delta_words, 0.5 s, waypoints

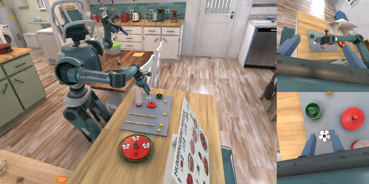R 47 650 1047, 46 88 -9, -19 0 -98, 36. L -141 279 1336, 66 38 -65, -55 -34 -76, 110. Base. Camera 718, -2 53 85, 100 4 0

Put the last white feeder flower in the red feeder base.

R down 38 tipright 1 L right 0 B500500500
